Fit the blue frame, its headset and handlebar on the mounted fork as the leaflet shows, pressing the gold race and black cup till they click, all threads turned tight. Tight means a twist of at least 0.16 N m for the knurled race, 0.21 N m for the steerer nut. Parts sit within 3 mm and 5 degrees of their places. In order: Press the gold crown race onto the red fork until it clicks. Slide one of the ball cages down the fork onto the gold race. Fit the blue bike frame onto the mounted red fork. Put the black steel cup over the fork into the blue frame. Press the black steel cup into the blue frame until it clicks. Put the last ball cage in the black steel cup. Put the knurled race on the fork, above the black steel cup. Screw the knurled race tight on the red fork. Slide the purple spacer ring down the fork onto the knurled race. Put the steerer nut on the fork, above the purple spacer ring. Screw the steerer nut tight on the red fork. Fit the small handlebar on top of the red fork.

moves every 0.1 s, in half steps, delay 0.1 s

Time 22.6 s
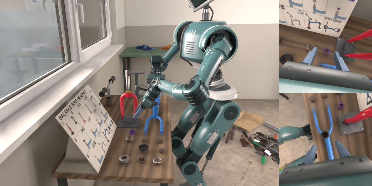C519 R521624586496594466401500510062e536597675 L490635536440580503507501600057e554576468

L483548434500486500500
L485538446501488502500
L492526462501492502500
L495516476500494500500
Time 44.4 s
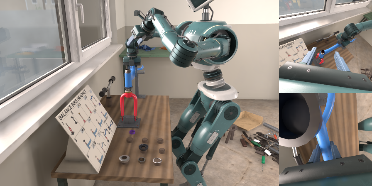C519 R485603626500599512600501491031e514539688 L490542564449564557574500567060e541538467

R500516500e500502500
R502512499e497502499
R499510498e497500499
hold
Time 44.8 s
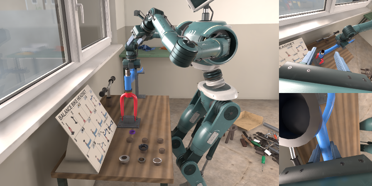C519 R484608626500599511600501491031e514541688 L490542564449564557574500567060e541538467

hold
hold
R501502502500500500520
hold
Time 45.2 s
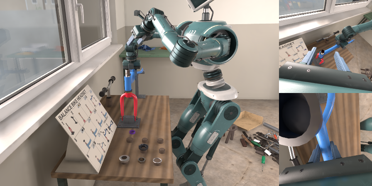C519 R484609626500599511600501491031e514541688 L490542564449564557574500567060e541538467

hold
R502502499
hold
hold
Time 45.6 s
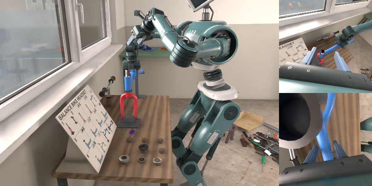C519 R484609626500599511600501491051e514541688 L490542564449564557574500567060e541538467

hold
hold
R500480500500500500505 L503518490499494498504
R498456501 L504538477499488498500
R497424499 L506564461497480497500
